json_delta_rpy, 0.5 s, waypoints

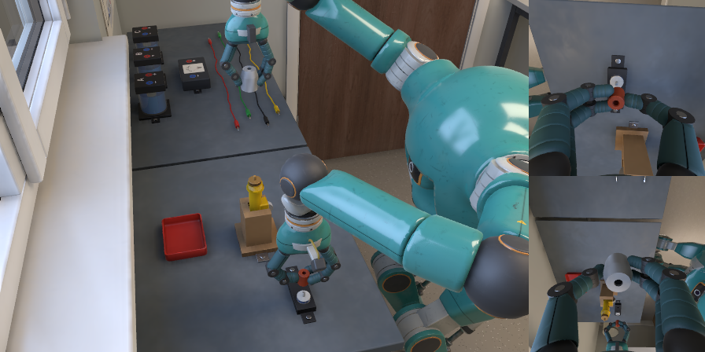R 507 -168 250, 0 0 -100, -99 -15 0, 28, tips 0 -23 145, 12 22 146, -12 22 147. L 462 251 67, -3 0 -100, 100 8 -3, 11, tips 0 16 129, 12 -12 131, -12 -12 131. Base. Camera 598 830 779, -9 -77 -63, -99 13 -2

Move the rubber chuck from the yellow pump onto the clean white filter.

{"right": {"position": {"x": -0.1, "y": 0.0, "z": 0.1}, "rotation": {"roll": -0.3, "pitch": 0.1, "yaw": 0.7}, "grip": 0.11, "thumb": {"thumb_x": 0.0, "thumb_y": 15.2, "thumb_z": -5.1}, "index": {"index_x": 0.0, "index_y": -10.2, "index_z": -2.9}, "middle": {"middle_x": 0.0, "middle_y": -13.2, "middle_z": -4.2}}, "left": {"position": {"x": -0.5, "y": 0.2, "z": -7.5}, "rotation": {"roll": -0.2, "pitch": 1.3, "yaw": 0.0}, "grip": 0.00, "thumb": {"thumb_x": 0.0, "thumb_y": -2.7, "thumb_z": -1.9}, "index": {"index_x": 0.0, "index_y": 3.4, "index_z": -1.8}, "middle": {"middle_x": 0.0, "middle_y": 3.3, "middle_z": -1.8}}, "base": {"forward": 0.1, "left": 0.0, "turn_left": 0.0}}
